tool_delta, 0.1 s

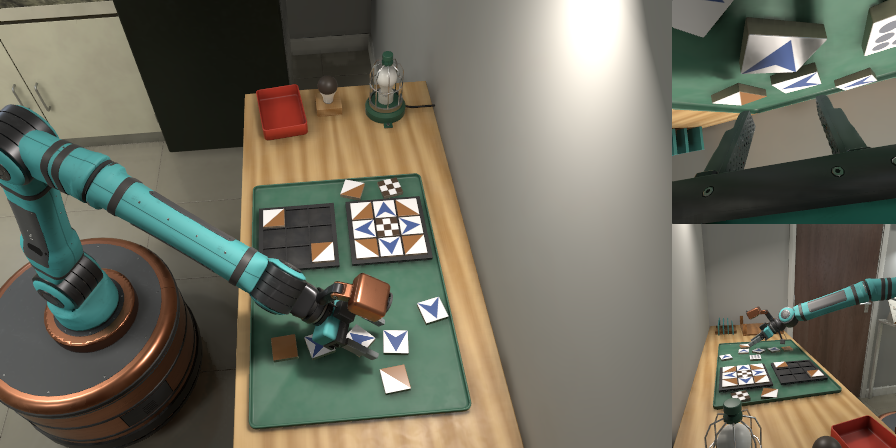R 42 1020 496, 79 59 -18, 22 0 98, 62. Camera 1935, -3 80 61, 100 3 0

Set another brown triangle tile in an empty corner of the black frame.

R491475519484499489500
